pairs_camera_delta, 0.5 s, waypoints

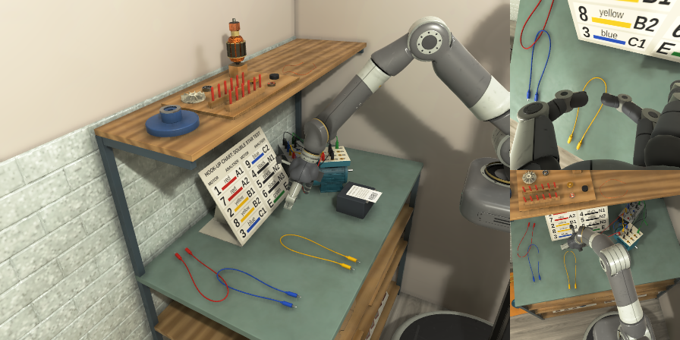R 119 120 1343, -32 88 34, 28 -25 92, 20, tips 0 -23 158, 30 125 157, 0 20 160, -30 135 146. Base. Camera 910, -6 -87 -49

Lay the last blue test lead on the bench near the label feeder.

position x=-21 y=+88 z=-109 rotation rx=+1.3 ry=+5.3 rz=-7.2 grip=+1 thumb thumb_x=+0 thumb_y=+0 thumb_z=+0 index index_x=+0 index_y=+0 index_z=+0 middle middle_x=+0 middle_y=+0 middle_z=+0 ring ring_x=+0 ring_y=-24 ring_z=+19 | base forward=+0 left=+0 turn_left=+0.1
